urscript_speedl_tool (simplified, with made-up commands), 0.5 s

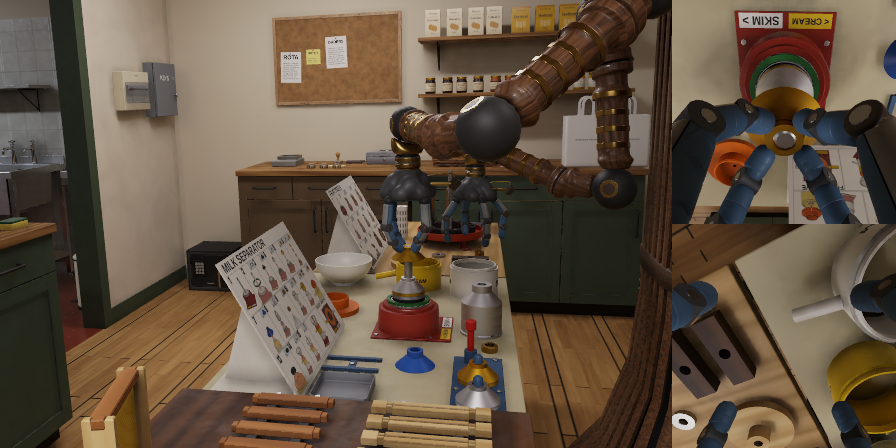R 409 417 1919, 1 100 0, -99 1 -15, 148, tips 0 -84 179, 84 0 179, 0 84 179, -83 0 179. L 163 345 1510, 0 100 0, 55 0 -83, 30, tips 0 24 179, 25 0 178, 0 -25 178, -26 0 179. Base. Camera 1337, -1 19 98, 100 3 0

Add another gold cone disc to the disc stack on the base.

right: speedl(in_tool([0.000, 0.000, 0.000, 0.00, 0.00, 0.00]), a=5)
right: rq_move(61)
right: set_thumb([0.000, 0.000, 0.000])
right: set_index([0.000, 0.000, 0.000])
right: set_middle([0.000, 0.000, 0.000])
right: set_ring([0.000, 0.000, 0.000])
left: speedl(in_tool([0.000, 0.001, 0.118, 0.00, 0.00, 0.00]), a=5)
left: rq_move(235)
left: set_thumb([0.000, 0.000, 0.000])
left: set_index([0.000, 0.000, 0.000])
left: set_middle([0.000, 0.000, 0.000])
left: set_ring([0.000, 0.000, 0.000])
set_base([0.000, 0.000, 0.000])
